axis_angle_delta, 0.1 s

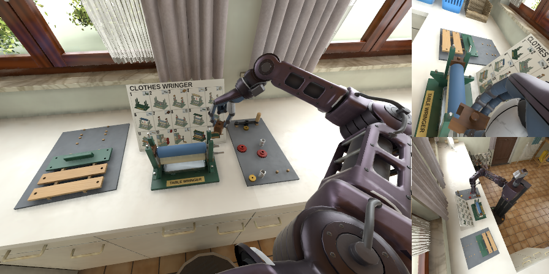R 426 -255 242, -22 24 -95, 76 65 -1, 20, tips 13 24 104, 20 56 105, 6 57 105, -9 35 47, -18 35 43. Base. Head -28 46. Camera 122 -41 561, 61 -32 -72, -47 -88 0

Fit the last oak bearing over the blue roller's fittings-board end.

position: 1.0 1.8 -0.1; rotation: 0.00 0.00 1.00 16.5; gripper: 0.5; thumb: 0.3 2.5 -1.0; index: -0.3 -1.4 -0.4; middle: -0.1 -1.3 -0.5; ring: 0.0 0.0 0.0; little: 0.0 0.0 0.0
base: 0.0 0.0 0.0
